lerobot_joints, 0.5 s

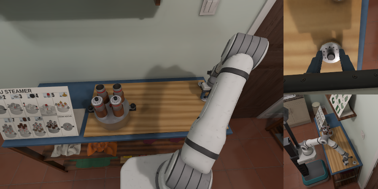R joints 36 50 91 0 39 -34, 535 -351 37, 0 0 -100, -4 -100 0, 38. Torso joints 506. Base. Camera 0 143 753, 64 -6 -77, -10 -100 0
{"j1.pos": 36.5, "j2.pos": 49.8, "j3.pos": 91.4, "j4.pos": -0.2, "j5.pos": 38.8, "j6.pos": -33.8, "grip.pos": 35, "t1.pos": 505.7, "forward.pos": 0.0, "left.pos": 0.0, "turn_left.pos": 0.0}

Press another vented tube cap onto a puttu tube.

{"j1.pos": 36.5, "j2.pos": 49.8, "j3.pos": 91.5, "j4.pos": -0.2, "j5.pos": 38.7, "j6.pos": -33.9, "grip.pos": 0, "t1.pos": 505.4, "forward.pos": -0.1, "left.pos": 0.0, "turn_left.pos": 0.0}
